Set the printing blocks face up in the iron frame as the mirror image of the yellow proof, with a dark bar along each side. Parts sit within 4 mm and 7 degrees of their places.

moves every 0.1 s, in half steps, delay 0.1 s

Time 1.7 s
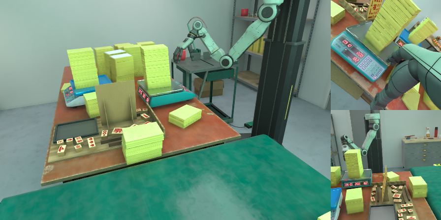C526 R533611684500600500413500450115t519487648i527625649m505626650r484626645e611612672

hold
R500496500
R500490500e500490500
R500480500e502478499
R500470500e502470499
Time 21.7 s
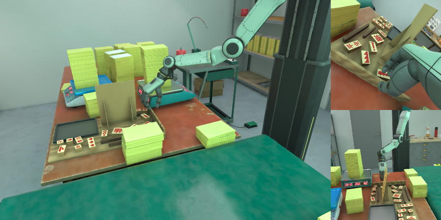C526 R477642550500600500405500468029t520532648i527580650m505580650r484581645e581559537

R500548496
R500546496
R500534496
R499516498
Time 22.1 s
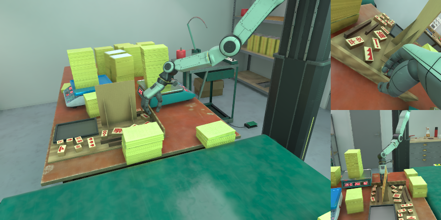C526 R477650549500600500405500468031t519531649i527581650m505581650r484581645e577557538

R502504499500502500500t500502500i500498500m500498500r500499500
Rt500505500i500494500m500494500r500496500
Rr500496500
Rt500504500i500494500m500494500r500495500
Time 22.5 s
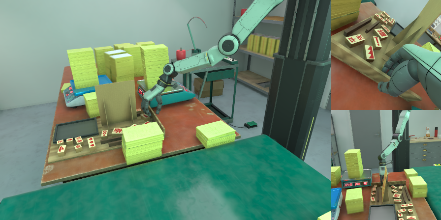C526 R477652549500600500405500468026t519533649i527578650m505578650r484580645e576556538

Rt500504500i500494500m500494500r500495500
Rt500504500i500494500m500494500r500495500
Rt500504500i500494500m500494500r500495500
Rt500504500i500498499m500499499r500495500
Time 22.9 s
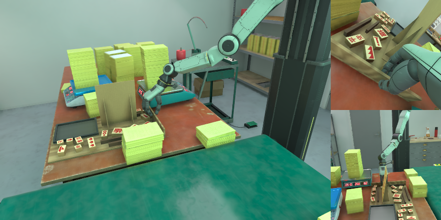C526 R477652549500600500405500468013t520539649i527571650m505571650r484573645e576556538

Rt500504500i500499499r500495500
Rt500504500r500495500
Rt500504500r500501500
Rt499500500r500499499
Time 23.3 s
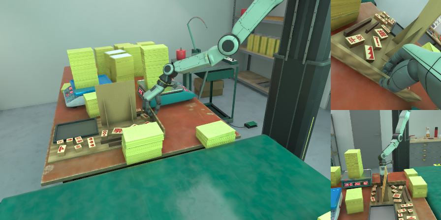C526 R476652549500600500405500468008t520543649i527570650m505570650r484569646e576556538

Rt501513496i500492498m500496499r500496499
Rt503526489i499484494m501492497r500495498
Rt505535483i499479491m501489495r501493497
Rr501493497
Ri499479491m500489495r501494498
Rt504533484
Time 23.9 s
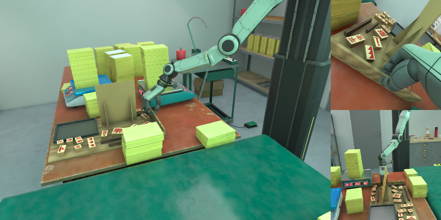C526 R477652549500600500405500468003t520547648i527568650m505569649r484569645e576556538

Ri500479491
R502500499
R507500492
R519500485
R543500492
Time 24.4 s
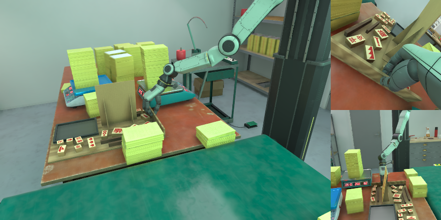C526 R477652549500600500405500468003t519547648i525568650m504569649r484569646e577557538

R567500506
R584500519
R591500527
R589500532
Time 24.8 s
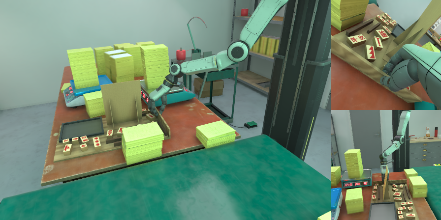C526 R487652549499600500405499468003t519548647i525570650m504570650r484570646e590564535

R588500533
R586500530
R586500527501500497500
R588500526
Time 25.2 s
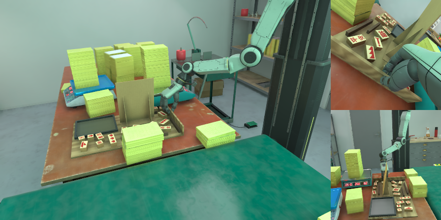C526 R504652555499600500405499468003t519548647i525570650m504570650r484570646e606570532

R589500528t505531485i501476490r501492497
R590500530
R587500529
R587500529
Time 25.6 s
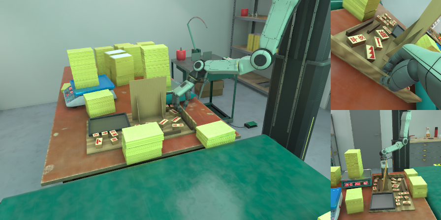C526 R522652561499600500405499467003t521548648i528570650m504570650r484569646e618573528

R587500529
R589500528t502531485i497477490m501488494
R589500528
R587500529
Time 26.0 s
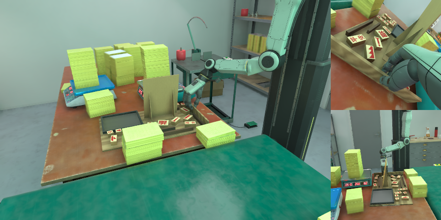C526 R539652567499600500405499467003t521548648i527570650m504570650r484569646e626574523

R586500530
R586500530
R587500529
R587500529t504530486i502476489m502487494
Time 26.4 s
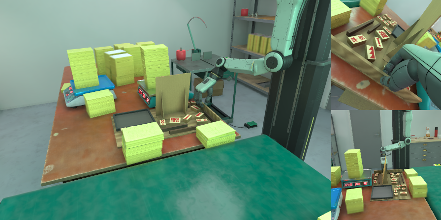C526 R556652572499600499406499467003t519548647i524570650m504570650r484569646e631574519

R587500529
R586500530
R586500530
R586500530
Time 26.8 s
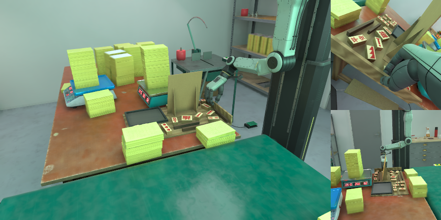C526 R573652578499600499406498467003t519548647i522570650m505570650r484569646e632574516

R587498529
R586498530501500497500
R578500529
R561498523
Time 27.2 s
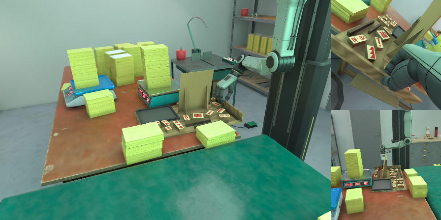C526 R590652583498600499406498466003t519548647i522570650m505570650r484569646e631574517

R542498518t503529486i504475489
hold
R505498504t502523491i504479492m500490496r500495498
Rt501508497i502493498m500497498r500498499
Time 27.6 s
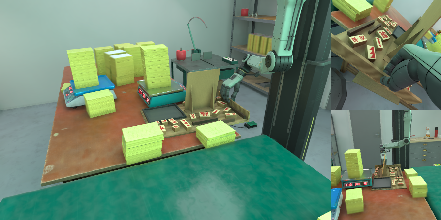C526 R598652586499600499406498466003t519548647i522570650m505570650r484569646e631574519

Rt500501500i499501500m500501500r500501500
R504500503t500500499
Rt500499500i499500500m500501500r500501500
R501500502i499500500
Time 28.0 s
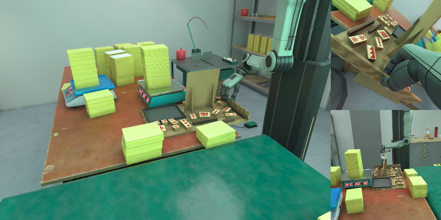C526 R598652586499600500406499467006t519547648i522572650m505572650r484570646e631574518

Rt500497500i499502499m500502500r500503500
Rt500492500i501506499m501506499r501506499
Rt500488501i501510499m501510500r501510499
Ri503507500m500506500r500507500
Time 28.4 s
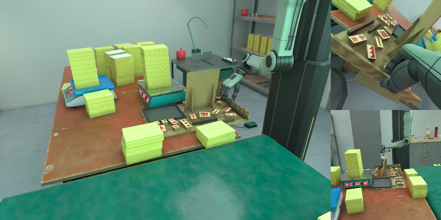C526 R598652586500600500406500467016t519541648i522576649m505576649r484575645e631574518

Ri502502500m500502500
Rt500498500i504498501m500499500
R500494500m500499500
R500472500t500499500
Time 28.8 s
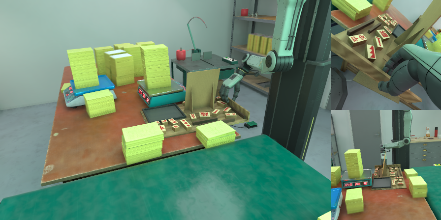C526 R598652586500600500406500467028t519534649i526580650m505580650r484581646e631574518

R500450500
R500444500
R500452500
R500472500
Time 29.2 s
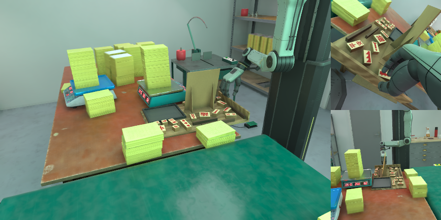C526 R598641586500600500406500467028t519533649i527579650m505580650r484581646e631574516

hold
hold
hold
R482482533499512503500t500499500i500501500m500501500r500501500
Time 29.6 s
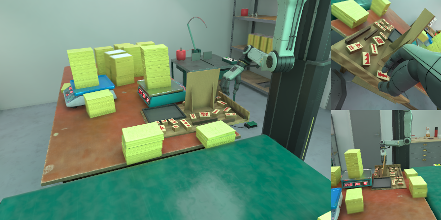C526 R598639586500600500406500467028t519533649i527579650m505580650r484581646e631574516

R459464566497524506500
R445450581499532510500t500499500i500501500
R439440583500538512500
R434428574501546513500
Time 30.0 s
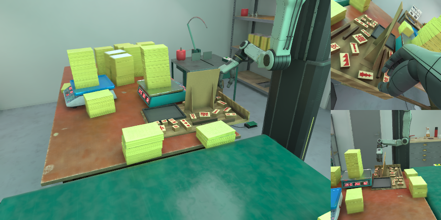C526 R588631600495600499401494486030t519532649i527580650m505581650r484582646e630574524

R429422558501552513500
R429420537502554512500
R432420518504556511500
R440428495506552510500
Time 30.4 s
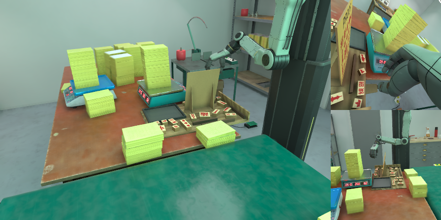C526 R573614612487599503404486525030t519532649i527580650m505581650r484582646e630574526

R449436474505546509500
R455440461504544507500
R463448454503538505500
R471458448502532503500
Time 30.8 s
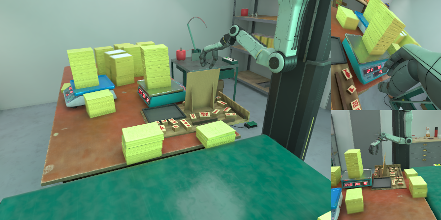C526 R561599606484598511420481556030t519532649i527580650m505581650r484582646e633574514

R474462446501530502500
R477464446501528502500
R480468445501524502500
R484472443501522502500
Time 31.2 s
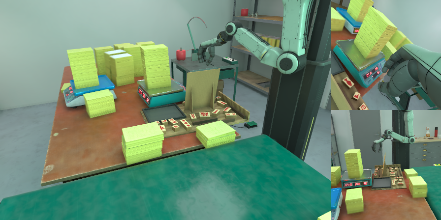C526 R556591595486598516435479573030t519532649i527580650m505581650r484582646e640573508

R485474444500522500500
R485474444500520500500
R486476442498520501500
R491480439497518499500
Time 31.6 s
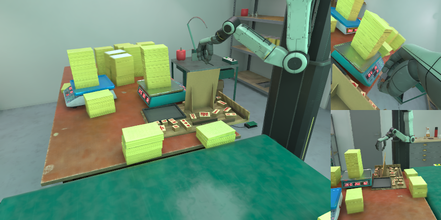C526 R553585582488598519448478582030t519532649i527580650m505581650r484582646e646573509

R491484439497516499500
R493504451497512499500
R496524468499508498500
R498530485499504498500
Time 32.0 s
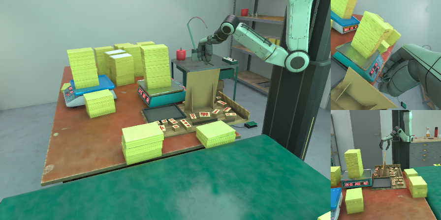C526 R551584570491598519457479588030t519532649i527580650m505581650r484582646e648573514

R500526496
hold
R500504500
hold
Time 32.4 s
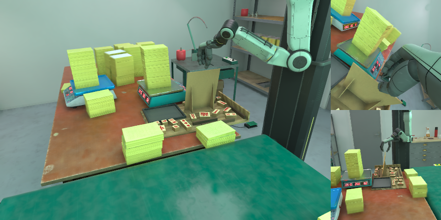C526 R551588569491598519458479588030t519532649i527580650m505581650r484582646e650572514

hold
R487520489498506501500
R478538480498510501500
R483550491
R493554504
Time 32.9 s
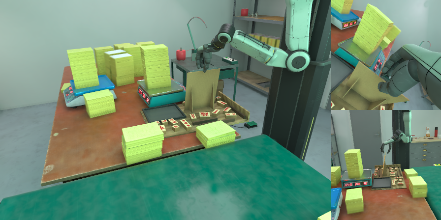C526 R548594566492598519462479590030t519532649i527580650m505581650r484582646e648573515

R498542508500500500500
R500526504
R501512502
R500504500t500502500i500497500m500498500r500498500
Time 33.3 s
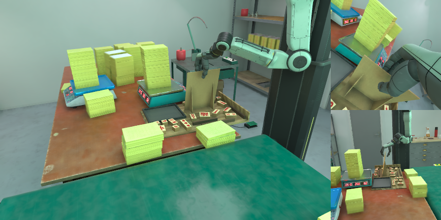C526 R548602568492598519462480590030t519532649i527580650m505581650r484582646e650572515

Rt500505500i500494500m500495500r500495500
R500500500i500494500r500495500
Rt500504500i500494500m500495500r500495500
Rt500504500i500494500m500495500r500495500
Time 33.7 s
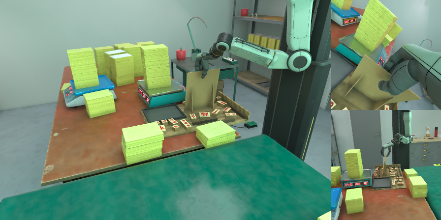C526 R547602568492598519462479590020t519536649i527575650m505576650r484577646e650572515

Rt500504500i500494500m500495500r500495500
Rt500504500i500494500m500495500r500494500
Rt500504500i500493500m500495500r500494500
Rt500504500i500493499m500495500r500494500
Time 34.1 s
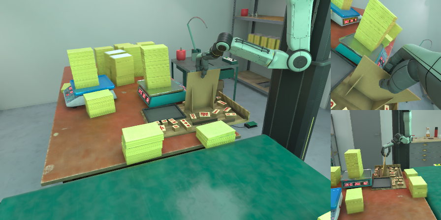C526 R547602568492598519462479590009t519541649i527567651m505570650r484570646e650572515

Rt500504500m500495500r500494500
Rt499500500i500498500m500495500r500495500
Rt500503499i500498499m500500499r500495500
Rt501507498i500495498m500500499r500496500
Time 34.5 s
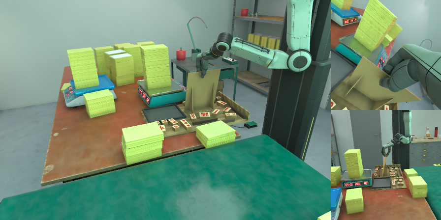C526 R548602568492598519462479590002t519543649i527564651m505564650r484563646e650572515

Rt501511496i499493497m500500499
Rt501511496r500497499
Ri499492497m500498499r501496498
Rt501510497
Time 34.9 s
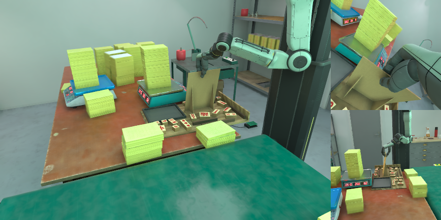C526 R547602568492598519462479590000t519545648i527563650m505564649r483561646e650572515

hold
Rr500499499
hold
hold
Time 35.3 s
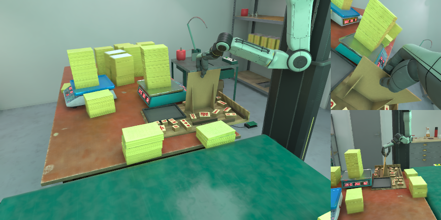C526 R547602568492598519462479590000t519545648i527563650m505563648r484560645e650572515

R500480500
R499462498
R494448485500496500500
R489444467500492500500
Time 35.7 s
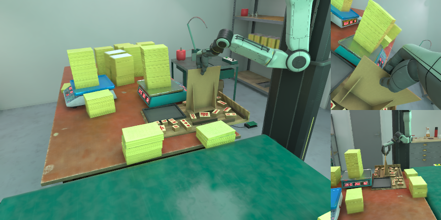C526 R547597567492598519462480590000t519545648i527563650m505563648r484560645e649572515

R481460442500486500500
R477482419500482500500
R479490406499478498500
R483492404499476498500
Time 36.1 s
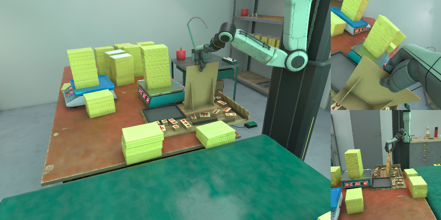C526 R543589553489598518452479585000t519545648i527563650m505563648r484560645e647573518

R486494405498474501500
R490494405498474501500
R493494405497474499500
R495496404497474499500
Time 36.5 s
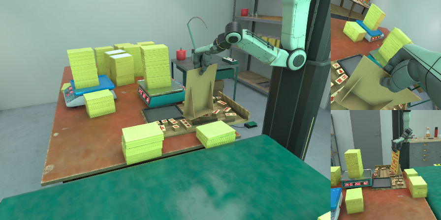C526 R540587531486598516437478574000t519545648i527563650m505563648r484560645e647573522

R498496402497472499500
R501496403497472499500
R503496404499472498500
R508498404499472498500
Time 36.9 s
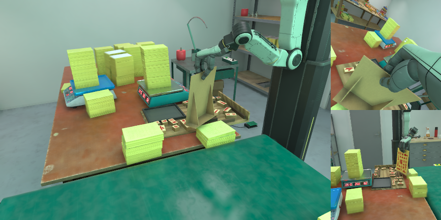C526 R540586510484598513423479560000t519545648i527563650m505563648r484560645e644573525

R512498404498470501500
R515498404497470499500
R521500406497468499500
R526502407497468499500
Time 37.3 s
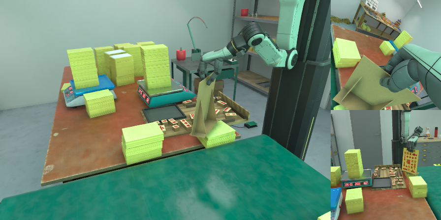C526 R543586488481598509411479541000t519545648i527563650m505563648r484560645e640573527

R531502409497468499500
R534502410497468499500
R541502413499468498500
R544504416499468498500
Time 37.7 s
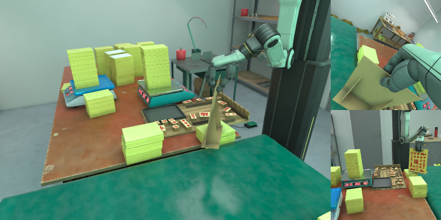C526 R550586468479598504404479519000t519545648i527563650m505563648r484560645e638573527

R550506417497468499500
R553506420497468499500
R558506424499468498500
R562508426499468498500
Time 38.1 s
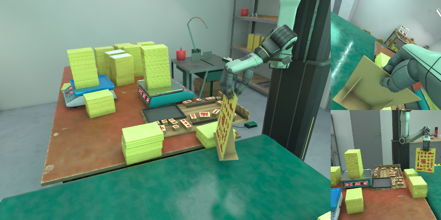C526 R561587450479598499402479496000t519545648i527563650m505563648r484560645e635574527

R566510429499470498500
R568510434499470498500
R572510437499470498500
R573512443499470498500
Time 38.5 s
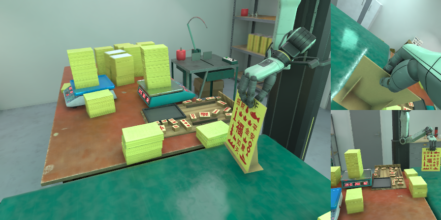C526 R576589435480598495406479473000t519545648i527563650m505563648r484560645e633574527

R563518458497476499500
R549526473497484499500
R527542487499490498500
R508552498
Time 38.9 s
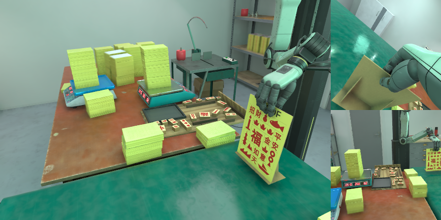C526 R589594426480598491411478459000t519545648i527563650m505563648r484560645e632574528

R501544502
R500526500
R500512500
Rt501507498i500494498m500499499r500499500
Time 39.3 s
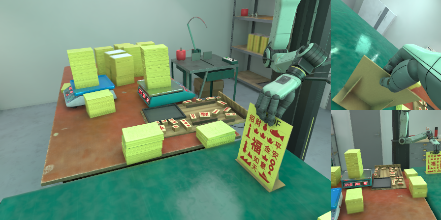C526 R589602426481598491411479459000t519545648i527563650m505563648r484560645e632573531

Rt500502500i500498500m500499500r500499500
Rt500499500i500501500m500501500r500501500
hold
Rt500499499i500501499m500502500r500502500
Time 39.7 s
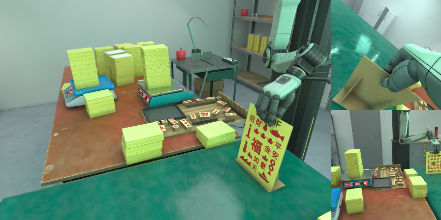C526 R589602426481598490411479459001t520543648i527564650m505563648r484561645e632573531

Rt500499500i500501500
Rt500497500i500503500m500504500r500503500
R500500500t500493500i500508500m500508501r500508500
Rt500490500i500513500m500512501r501509499
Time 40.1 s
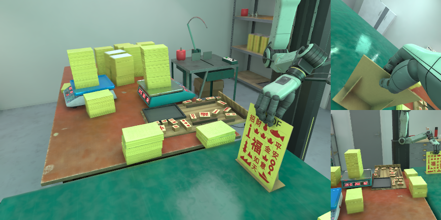C526 R589602426481598491411479459006t519541648i527566650m505567648r484564645e632573531

Rt500490500i500513500m500512501r500513500
Rr500511500
Rr500509501
R500494500
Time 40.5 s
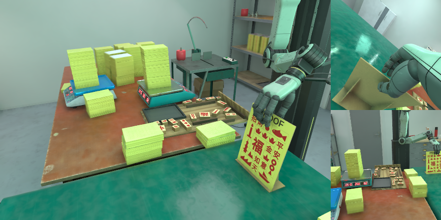C526 R589602426481598491411479459030t519530648i527580650m505580649r484578645e632573531

R505470502r500502500
R511444503
R514438504
R511448503
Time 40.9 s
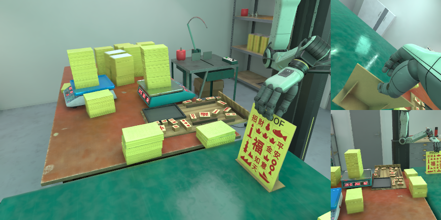C526 R591594426481598490411479459032t519530648i527581650m505580649r484581645e632573530

R505470502
Rt500501501
Rt500502501
hold
